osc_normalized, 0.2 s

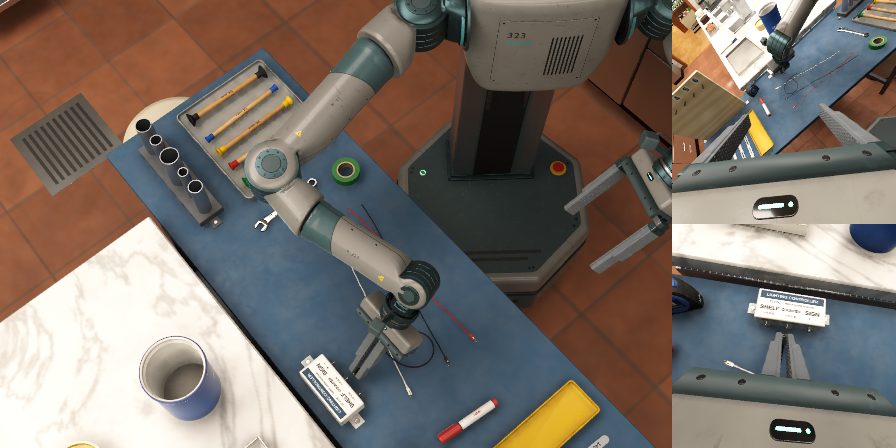R 698 -380 30, 36 -43 -83, -78 -63 0, 9. L 545 28 307, 32 -69 -65, -94 -15 -30, 128. Camera 1167 -322 1693, -43 -6 -90, 0 100 -6

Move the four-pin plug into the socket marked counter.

[0.008, -0.017, -0.001, 0.000, 0.000, 0.000, 1.00, 0.000, 0.000, 0.000, 0.000, 0.000, 0.000, -1.00]
